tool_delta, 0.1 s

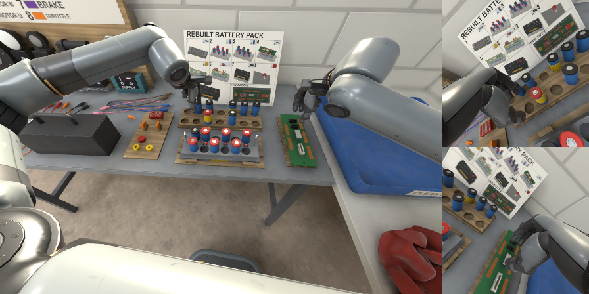R 250 332 400, 1 100 0, 6 0 100, 37, tips 17 20 123, 26 73 125, 6 74 125, -13 40 67. L -95 373 495, 0 100 -1, -7 -1 -100, 37, tips 16 -20 123, 26 -74 125, 6 -73 124, -13 -39 63. Base. Head 9 52. Camera 495, 0 78 62, 100 0 0

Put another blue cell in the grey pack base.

R500500500500500500501t500501500i500500500m500499500r500500500 L495452501501500500500t500500500i500500500m500501500r500499503 B500500500
